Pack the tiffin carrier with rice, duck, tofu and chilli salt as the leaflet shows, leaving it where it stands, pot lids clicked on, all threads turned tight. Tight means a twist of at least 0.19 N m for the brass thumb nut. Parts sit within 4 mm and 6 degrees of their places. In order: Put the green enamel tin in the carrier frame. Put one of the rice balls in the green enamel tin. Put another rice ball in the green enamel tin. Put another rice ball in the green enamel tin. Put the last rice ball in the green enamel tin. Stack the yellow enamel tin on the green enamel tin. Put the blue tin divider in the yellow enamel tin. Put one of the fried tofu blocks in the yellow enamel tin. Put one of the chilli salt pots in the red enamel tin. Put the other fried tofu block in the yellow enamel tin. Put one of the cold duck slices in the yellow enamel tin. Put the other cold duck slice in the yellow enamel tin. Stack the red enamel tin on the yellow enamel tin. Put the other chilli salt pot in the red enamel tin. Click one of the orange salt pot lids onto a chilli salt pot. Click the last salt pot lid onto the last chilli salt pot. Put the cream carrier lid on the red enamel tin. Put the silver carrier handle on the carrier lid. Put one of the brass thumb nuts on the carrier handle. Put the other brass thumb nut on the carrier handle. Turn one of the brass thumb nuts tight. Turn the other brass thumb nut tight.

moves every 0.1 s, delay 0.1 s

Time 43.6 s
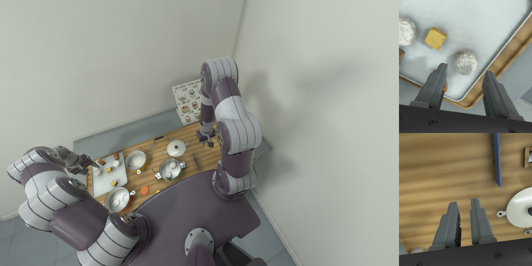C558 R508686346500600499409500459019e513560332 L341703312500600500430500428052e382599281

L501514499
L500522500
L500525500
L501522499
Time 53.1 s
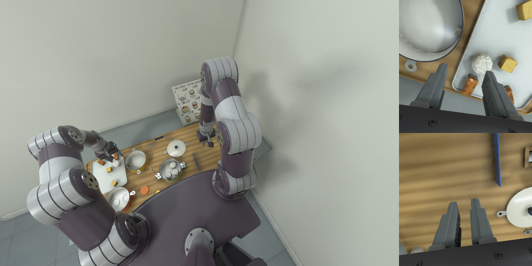C558 R508686346500600499409500459019e513560332 L370699328501600501416501446051e398589292

L486512492500503501500
L495507496
L499502498500501501500
hold
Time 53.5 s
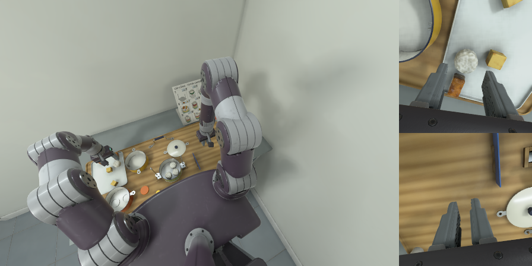C558 R508686346500600499409500459019e513560332 L366703326500600500414500448051e395593291

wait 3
L501499500
hold
hold
L501499499
hold
hold
L501506499
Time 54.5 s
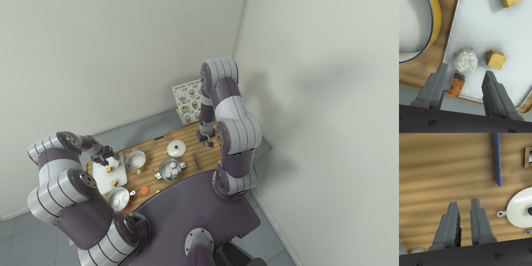C558 R508686346500600499409500459019e513560332 L366703326500600500414500449051e395593292

L501514499
L501522499500500501500
L500526500
L500522500
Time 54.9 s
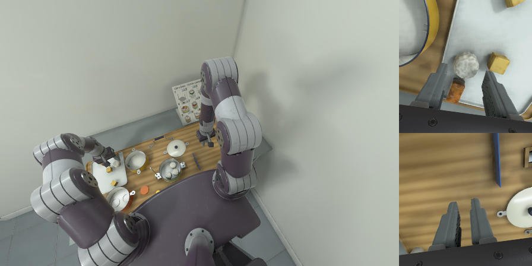C558 R508686346500600499409500459019e513560332 L366710326500600500414500448051e394600293

L501515499
L501508499
L501503499
hold
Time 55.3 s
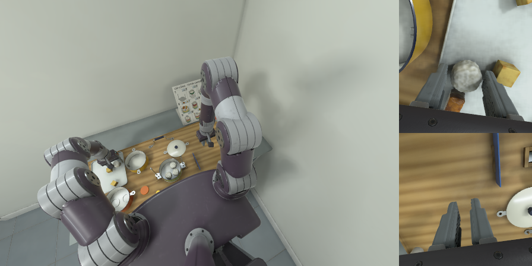C558 R508686346500600499409500459019e513560332 L366716326499600500414499449051e394604293

L501500499
hold
L500499499500500500497
L500499499500500500496
hold
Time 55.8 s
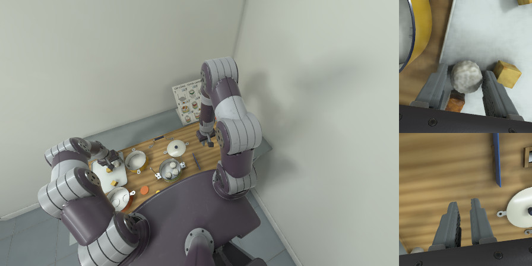C558 R508686346500600499409500459019e513560332 L366716326499600500414499449047e394605293

L501499499500500500497
hold
L501499500500500500497
hold
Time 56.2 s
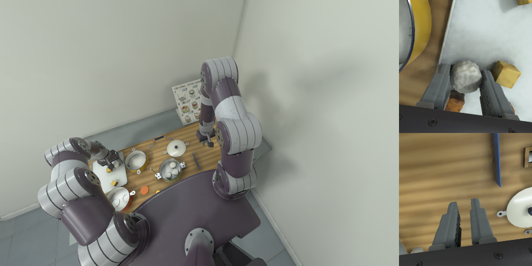C558 R508686346500600499409500459019e513560332 L366716326499600500414499449041e394605293

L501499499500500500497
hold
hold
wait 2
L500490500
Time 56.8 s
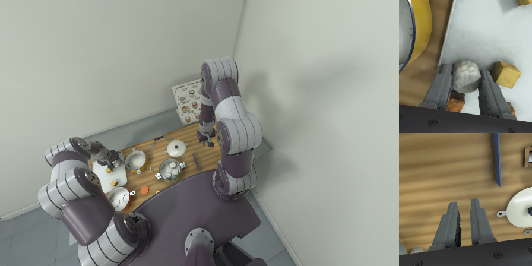C558 R508686346500600499409500459019e513560332 L366716326499600500414500448040e394605293

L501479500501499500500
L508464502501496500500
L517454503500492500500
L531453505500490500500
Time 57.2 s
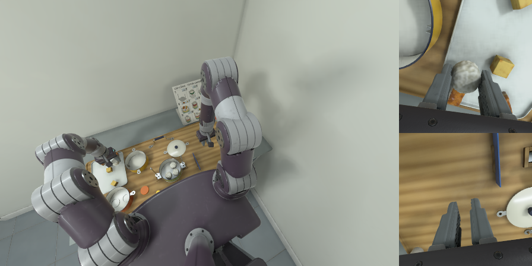C558 R508686346500600499409500459019e513560332 L369703327499600501417500444041e398592292

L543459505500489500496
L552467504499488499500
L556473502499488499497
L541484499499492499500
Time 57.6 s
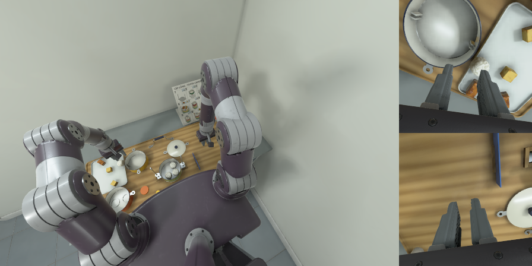C558 R508686346500600499409500459019e512560332 L390689329498600501428499430034e411576292

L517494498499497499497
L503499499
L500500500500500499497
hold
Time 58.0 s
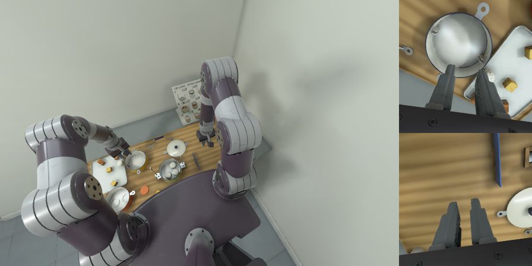C558 R508686346500600499409500459019e513560332 L394687329499600500430499428028e413574293

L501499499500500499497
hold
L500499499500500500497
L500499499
